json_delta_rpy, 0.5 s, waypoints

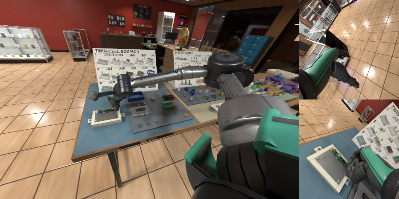R 535 -196 36, 6 0 -100, 100 -4 6, 0, tips 16 37 106, 19 56 108, 6 44 72, -10 41 65, -22 40 58. L 477 359 298, 0 0 -100, -85 -53 0, 96, tips 15 12 123, 21 -106 124, 4 -106 125, -13 -107 122, -28 -104 102. Base. Head -40 30. Camera 130 -59 400, 59 -56 -59, -64 -76 9

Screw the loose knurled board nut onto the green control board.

{"right": {"position": {"x": -0.8, "y": 1.5, "z": -0.7}, "rotation": {"roll": 0.0, "pitch": 0.0, "yaw": 0.1}, "grip": 0.04, "thumb": {"thumb_x": -1.3, "thumb_y": -3.2, "thumb_z": -0.5}, "index": {"index_x": 3.0, "index_y": 5.0, "index_z": -0.4}, "middle": {"middle_x": 0.0, "middle_y": 0.0, "middle_z": -0.8}, "ring": {"ring_x": 0.0, "ring_y": 0.0, "ring_z": -0.5}, "little": {"little_x": 0.2, "little_y": 0.0, "little_z": 0.1}}, "left": {"position": {"x": 0.1, "y": 0.7, "z": -0.3}}}
